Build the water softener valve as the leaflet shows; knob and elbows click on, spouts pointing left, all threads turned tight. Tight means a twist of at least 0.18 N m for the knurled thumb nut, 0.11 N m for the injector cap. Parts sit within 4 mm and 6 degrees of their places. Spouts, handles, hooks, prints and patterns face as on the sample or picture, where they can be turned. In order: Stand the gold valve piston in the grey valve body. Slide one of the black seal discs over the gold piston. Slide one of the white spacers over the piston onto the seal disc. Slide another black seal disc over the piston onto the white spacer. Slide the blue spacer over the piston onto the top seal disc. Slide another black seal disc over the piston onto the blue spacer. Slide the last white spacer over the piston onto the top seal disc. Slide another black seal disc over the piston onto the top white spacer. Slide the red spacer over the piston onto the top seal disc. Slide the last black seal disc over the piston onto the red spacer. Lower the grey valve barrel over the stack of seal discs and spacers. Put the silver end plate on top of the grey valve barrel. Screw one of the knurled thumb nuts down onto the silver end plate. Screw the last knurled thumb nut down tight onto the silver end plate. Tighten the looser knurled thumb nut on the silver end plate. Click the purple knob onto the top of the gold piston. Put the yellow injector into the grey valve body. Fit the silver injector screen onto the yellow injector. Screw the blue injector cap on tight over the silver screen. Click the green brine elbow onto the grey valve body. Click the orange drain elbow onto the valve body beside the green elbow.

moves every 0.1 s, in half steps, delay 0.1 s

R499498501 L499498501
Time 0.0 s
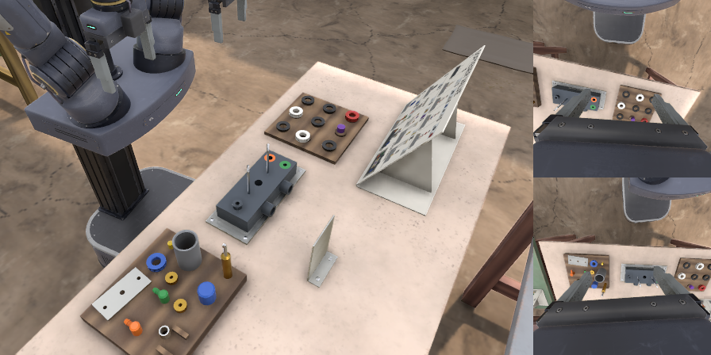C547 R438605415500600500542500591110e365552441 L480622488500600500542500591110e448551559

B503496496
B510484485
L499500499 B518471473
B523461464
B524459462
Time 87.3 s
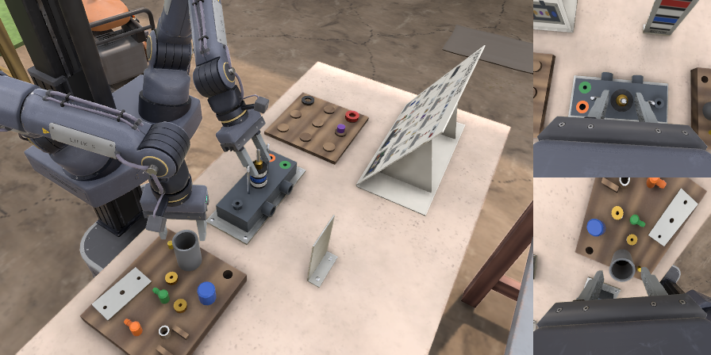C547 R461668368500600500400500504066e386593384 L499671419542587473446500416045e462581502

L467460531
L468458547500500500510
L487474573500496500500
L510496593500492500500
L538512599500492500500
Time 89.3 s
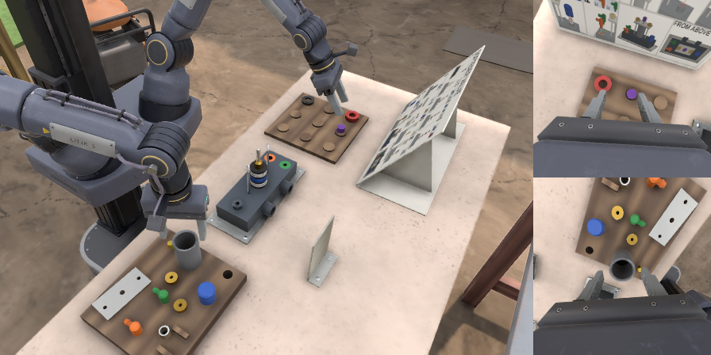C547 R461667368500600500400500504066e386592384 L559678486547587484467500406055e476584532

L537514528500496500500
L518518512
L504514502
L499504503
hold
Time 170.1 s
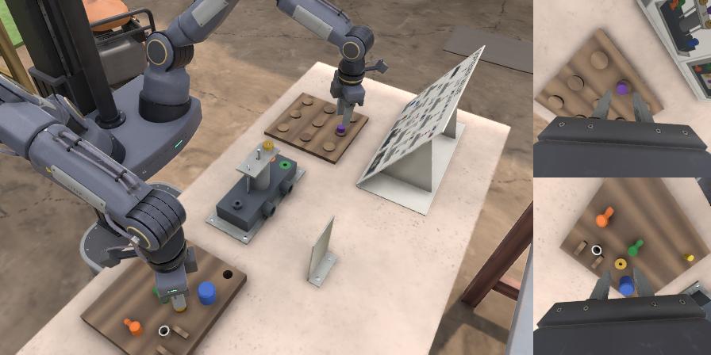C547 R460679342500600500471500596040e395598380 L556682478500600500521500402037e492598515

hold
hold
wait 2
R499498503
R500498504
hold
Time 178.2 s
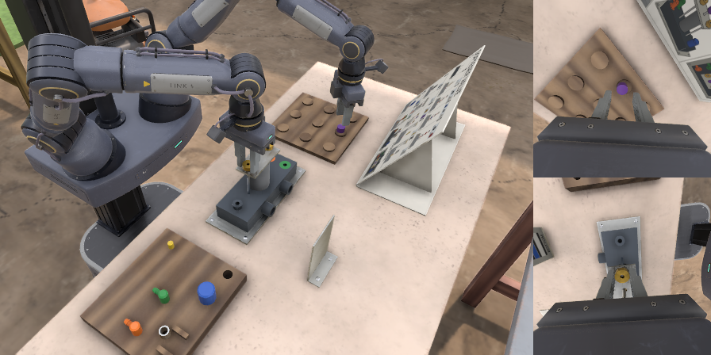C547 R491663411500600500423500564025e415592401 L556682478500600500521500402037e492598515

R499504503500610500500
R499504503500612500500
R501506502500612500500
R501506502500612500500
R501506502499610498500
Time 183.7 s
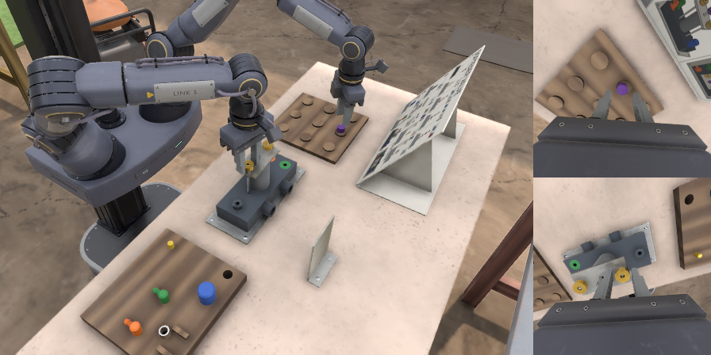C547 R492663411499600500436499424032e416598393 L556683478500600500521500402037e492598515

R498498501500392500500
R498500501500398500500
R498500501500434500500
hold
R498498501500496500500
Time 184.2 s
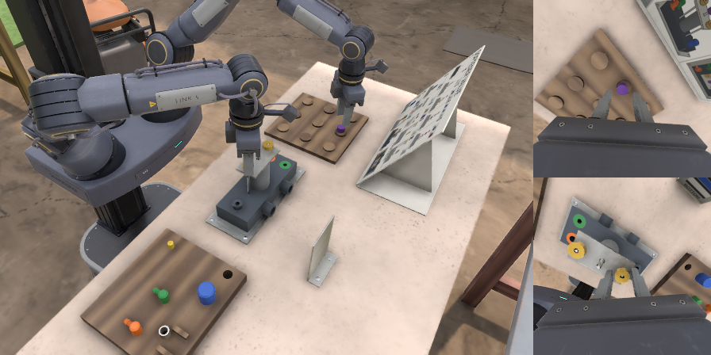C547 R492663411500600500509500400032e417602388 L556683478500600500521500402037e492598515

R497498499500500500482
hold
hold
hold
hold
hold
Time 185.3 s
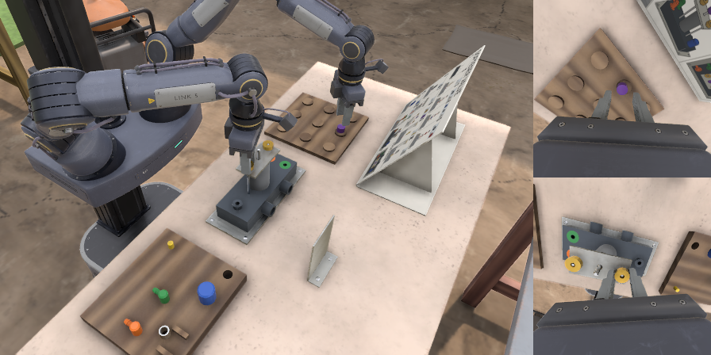C547 R492663411499600500467500406025e416601390 L556683478500600500521500402037e492598515

R498500501500610500500e500488514
R498500501500612500500
R498500501500612500500
R498500501500608500500
R498500501500610500500
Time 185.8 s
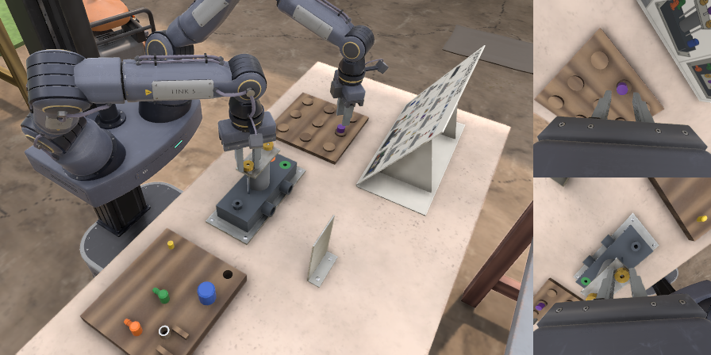C547 R492663411500600500401500490025e415595396 L556683478500600500521500402037e492598515

R498500501500608500500
R498500501498608501500
R498500501498608501500
R498500501500608500500
R498500501500610500500
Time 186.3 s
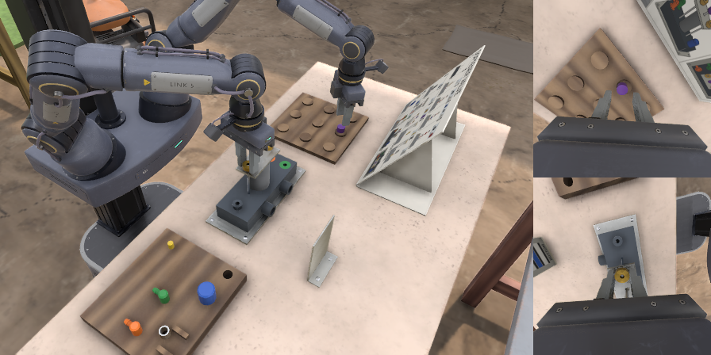C547 R491663411499600500431500573025e415591401 L556683478500600500521500402037e492598515

R498500501500608500500e503492515
R498500501499608498500
R498500501499610498500
R498500501500608500500
R498500501500610500500
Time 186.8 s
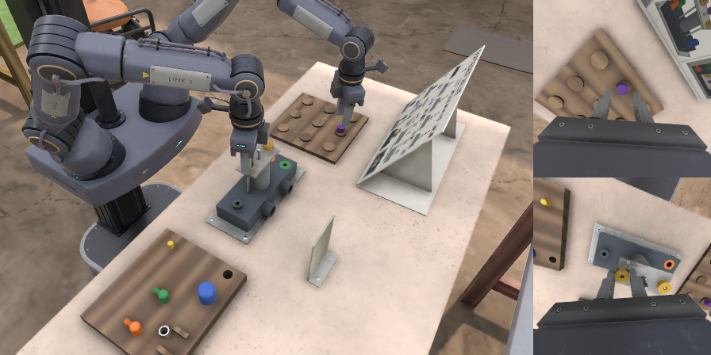C547 R491663411500600500526500597025e415588406 L556683478500600500521500402037e492598515

R498500501499612498500
R498500501500610500500
R498500501500608500500
R498500501500610500500
R498500501500608500500
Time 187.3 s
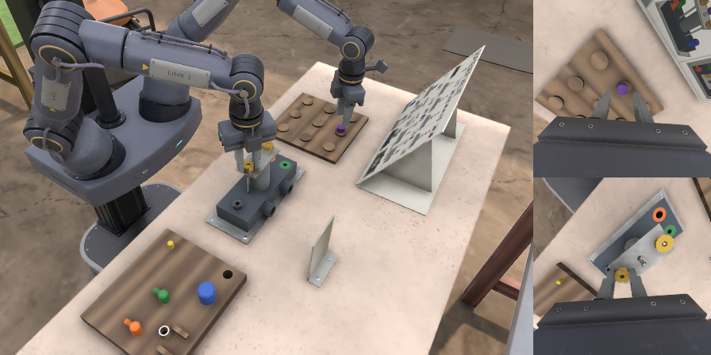C547 R492663411500600500598500518025e415585414 L556683478500600500521500402037e492598515

R498500501498610501500
R498500501498610501500
R498500501500608500500e506498517
R498500501500610500500
R498500501500610500500
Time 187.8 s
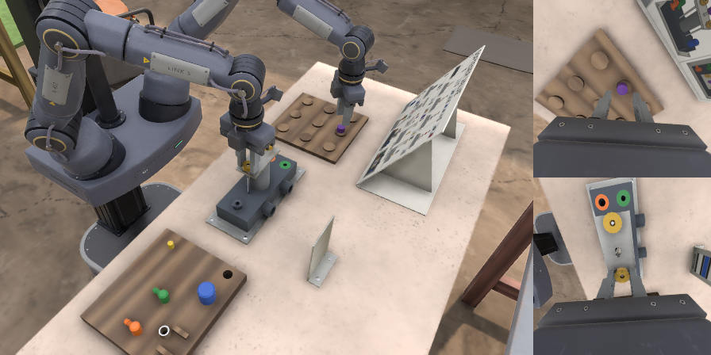C547 R492663411500600500573500432025e416584420 L556682478500600500521500402037e492598515

R498500501500602500500
R498500501500564500500
hold
hold
hold
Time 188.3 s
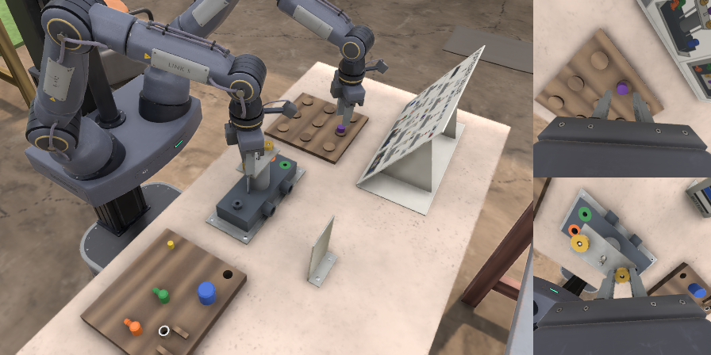C547 R492663411500600500523500403025e417583424 L556683478500600500521500402037e492598515

R498500501500500500510
R498500501500500500507
hold
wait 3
R497498499500476500500
R497498499500432500500
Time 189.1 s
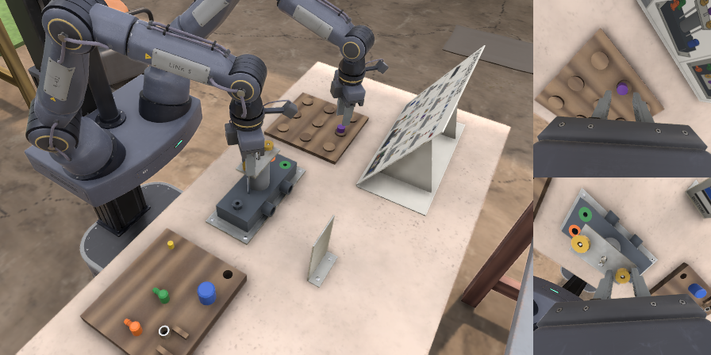C547 R492663411500600500523500403032e417583424 L556683478500600500521500402037e492598515

R497500499500400500500
R497500499500390500500
R497498499500392500500
R497498499502392499500
R497498499502388499500
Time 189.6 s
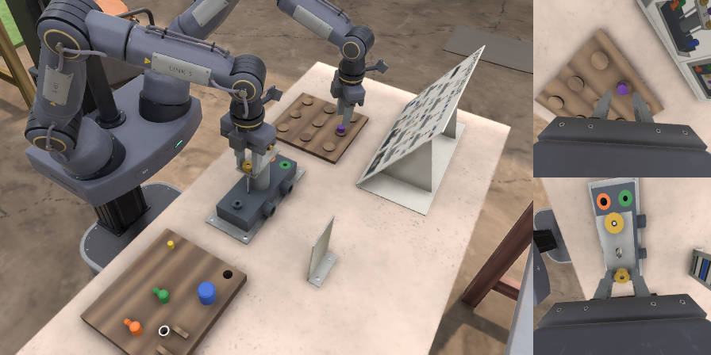C547 R492663411499600500587500452032e416584419 L556683478500600500521500402037e492598515

R497498499500390500500
R498498501500388500500
R498500501500392500500
R497500499500390500500
R497498499500392500500e500514471
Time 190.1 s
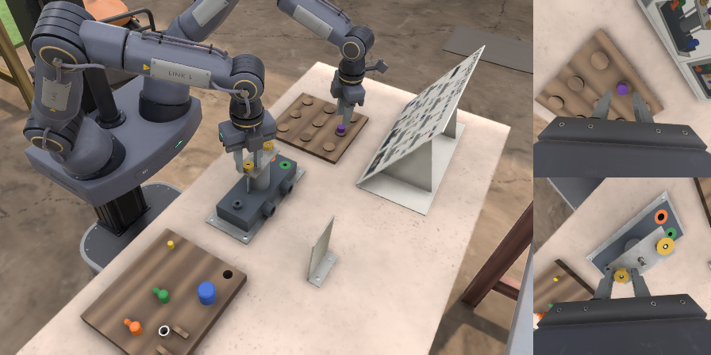C547 R492663411500600500586500551032e415586412 L556683478500600500521500402037e492598515

R497498499500390500500
R497500499500390500500
R498500501500390500500
R498498501500392500500
R497498499500392500500
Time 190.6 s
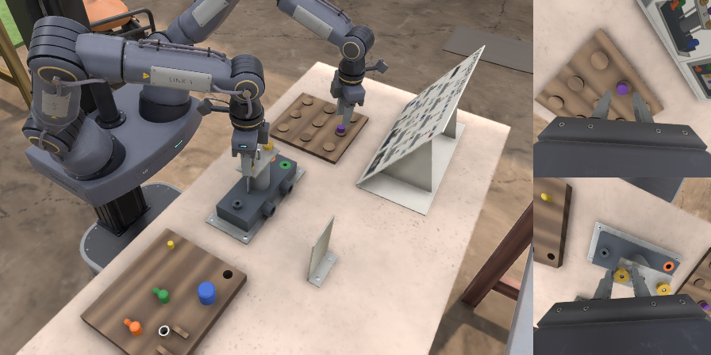C547 R492663411500600500502500600032e415589406 L556683478500600500521500402037e492598515

R497498499500390500500
R497500499500390500500
R498500501500388500500
R497500502500390500500
R497498499500390500500
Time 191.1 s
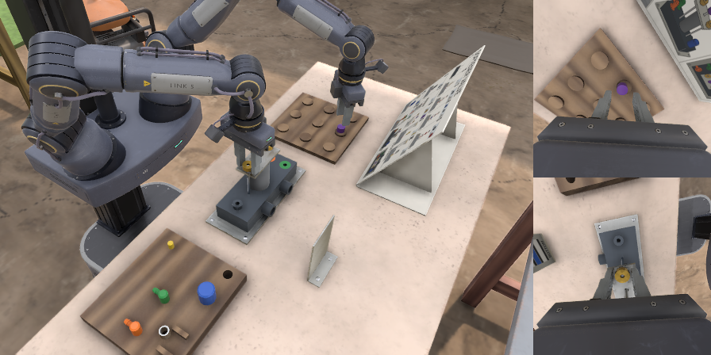C547 R492663411500600500416500554032e415592400 L556683478500600500521500402037e492598515

R497498499500392500500e505520475
R498498501500390500500
R497500499500392500500
R497498499500390500500
R497498499500390500500
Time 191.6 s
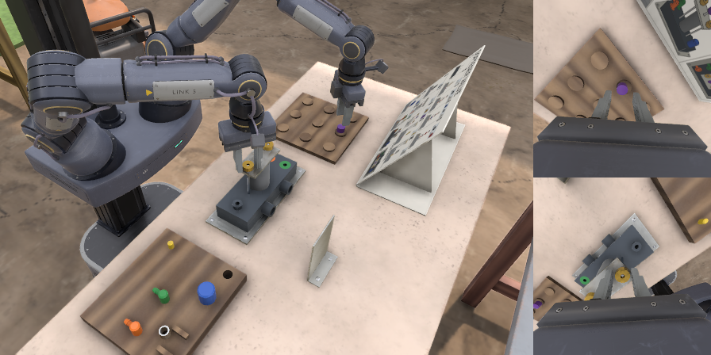C547 R492663411500600500415500447032e415597393 L556683478500600500521500402037e492598515

R498500501500392500500
R498500501500390500500e509526477
R498498501500392500500
R497498499500414500500
R497498499500460500500
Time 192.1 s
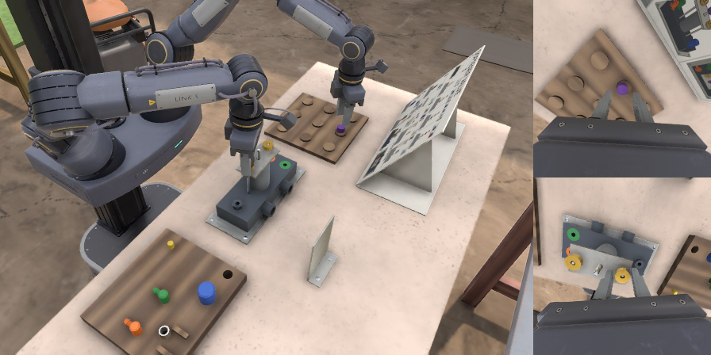C547 R492663411500600500492500400032e417602389 L556683478500600500521500402037e492598515

hold
R498500501
R498500501500500500482
hold
hold
hold
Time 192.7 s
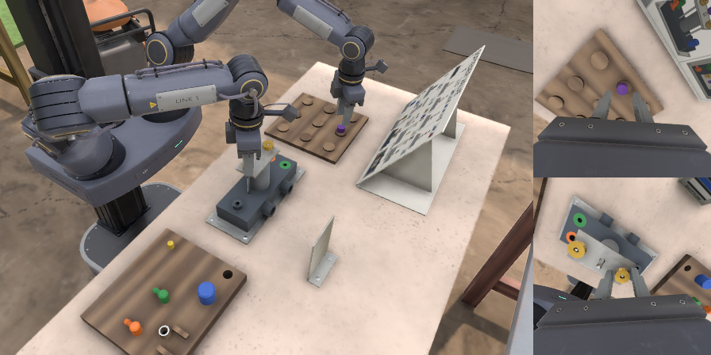C547 R492663411500600500510500400032e417603388 L556683478500600500521500402037e492598515

hold
hold
R498498501500524500500
R498498501500568500500
R498498501500600500500
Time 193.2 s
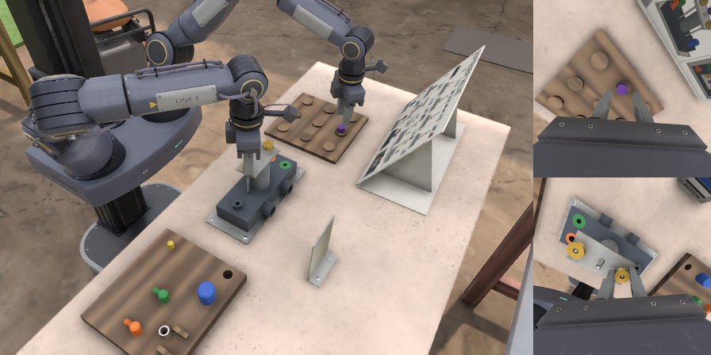C547 R492663411499600500496500400025e417601389 L556683478500600500521500402037e492598515

R498498501499610498500
R498498501499608498500
R498498501500610500500
R498498501500610500500e500488514
R498498501499610498500
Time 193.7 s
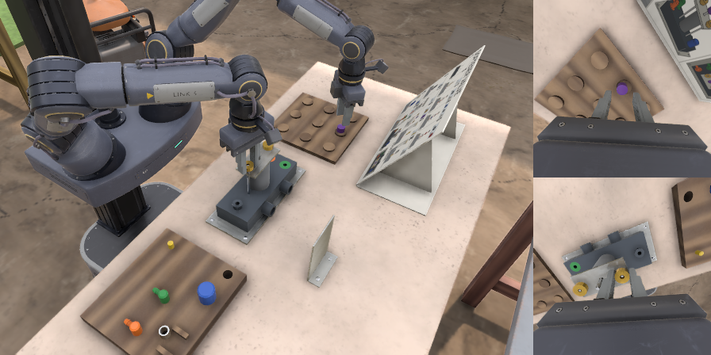C547 R492664411499600500414499450025e415596394 L556683478500600500521500402037e492598515

R498498501499612498500
R498498501500608500500
R498498501500610500500
R498498501499612498500
R498498501499610498500
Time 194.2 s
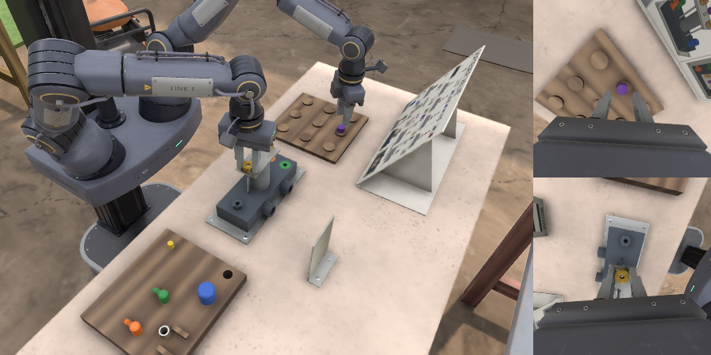C547 R491664411500600500408500539025e415593399 L556683478500600500521500402037e492598515

R498498501500610500500
R498498501500608500500
R498498501499610498500
R498498501498610501500e505494518
R498498501498610501500
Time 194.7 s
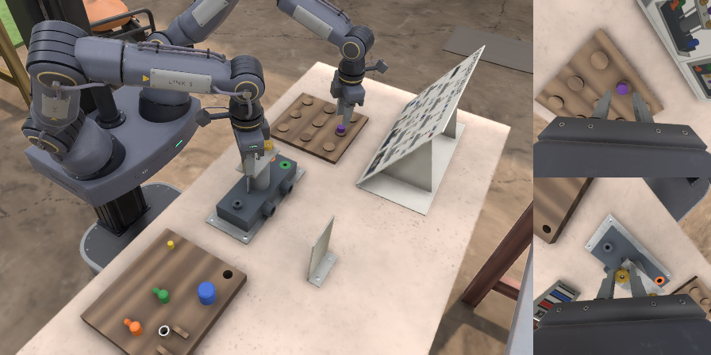C547 R491664411500600500485500599025e415589405 L556683478500600500521500402037e492598515

R498498501500610500500
R498500501499610498500
R498500501497610499500
R498500501498608501500
R498500501500608500500
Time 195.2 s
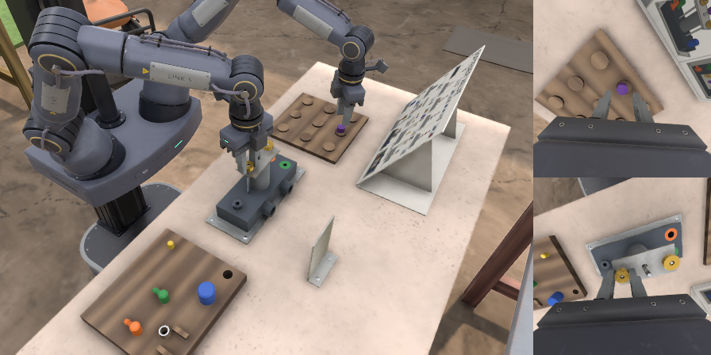C547 R491664411500600500583500556025e415586412 L556682478500600500521500402037e492598515

R498500501500610500500
R498500501500612500500
R498500501500610500500
R498500501500610500500
R498500501500608500500
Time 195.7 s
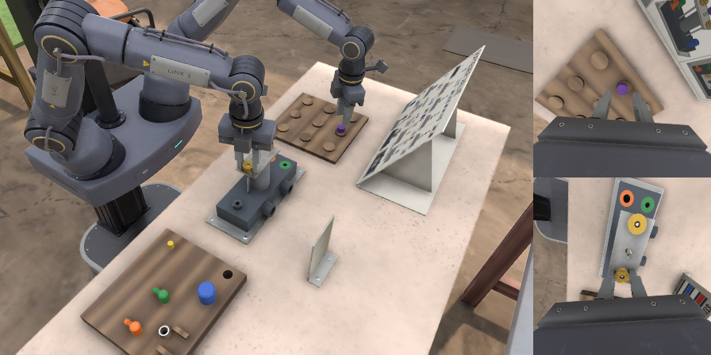C547 R492664411500600500594500467025e416584418 L556683478500600500521500402037e492598515

R498500501500608500500e508498519
R498500501498608501500
R498500501500586500500
R498500501500542500500
hold
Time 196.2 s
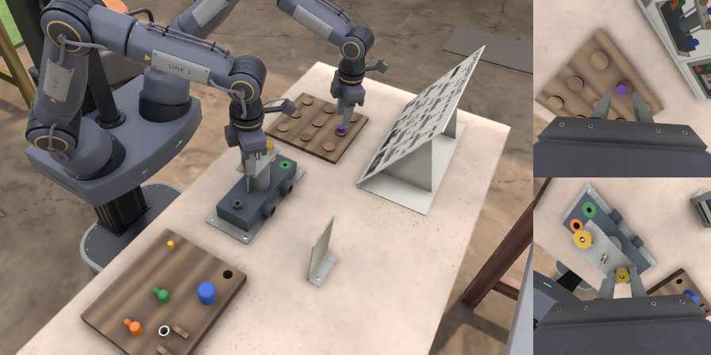C547 R492664411500600500528500404025e417583424 L556683478500600500521500402037e492598515

hold
R498500501500500500510
R498500501500500500507
hold
hold
R497498499500492500500
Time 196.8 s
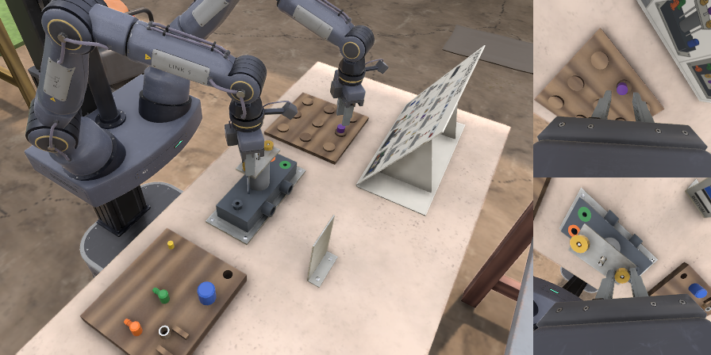C547 R492664411500600500523500403034e417583424 L556683478500600500521500402037e492598515

R497498499500454500500
R497498499500414500500
R497498499500394500500
R496498498500390500500
R497498499500392500500
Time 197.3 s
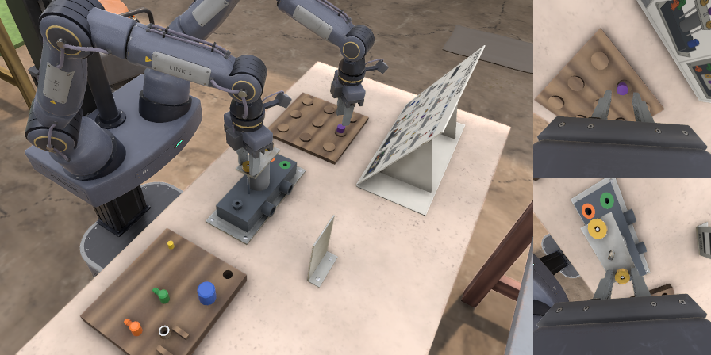C547 R492664411499600500569500428032e417584421 L556683478500600500521500402037e492598515

R497498499502392499500
R497498499502390499500
R497498499500390500500
R498498501500390500500
R498500501500392500500
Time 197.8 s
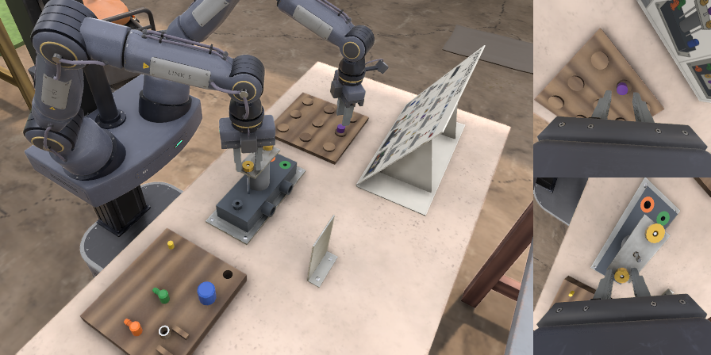C547 R492663411500600500595500532032e415586413 L556683478500600500521500402037e492598515

R497500499500390500500
R497498499500388500500e500514471
R497498499500390500500
R497500499500390500500
R497498502500390500500
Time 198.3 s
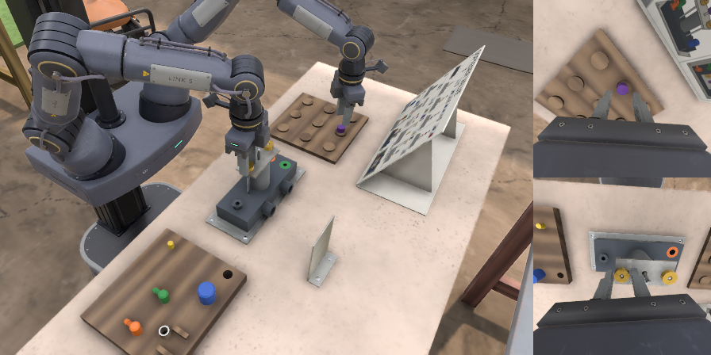C547 R492664411500600500532500595032e415588407 L556683478500600500521500402037e492598515

R498498501500388500500
R497498499500390500500
R497498499500392500500
R498500501500390500500
R498500501500390500500
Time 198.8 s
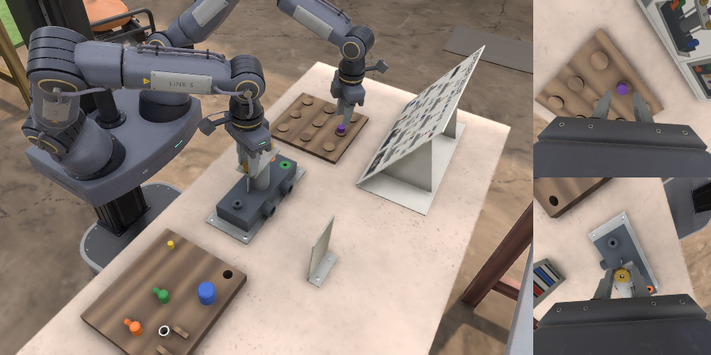C547 R492663411500600500428500569032e415592400 L556683478500600500521500402037e492598515

R497498499500392500500e505520475
R497498499500390500500
R497498499500390500500
R498498501500392500500
R498500501500392500500
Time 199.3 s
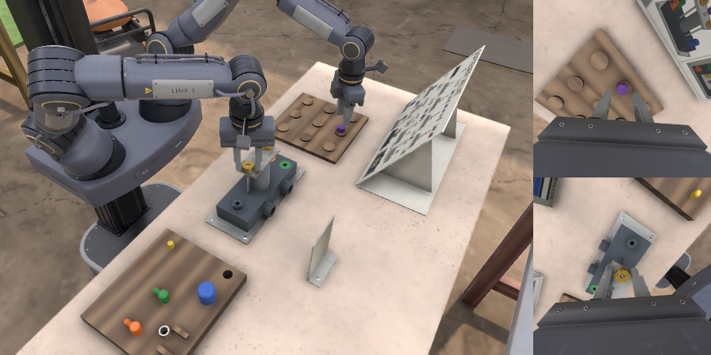C547 R492663411500600500401500485032e415595396 L556683478500600500521500402037e492598515

R497500499500390500500
R497498499500388500500
R498498501500392500500e506524477
R498498501500390500500
R497500499500398500500
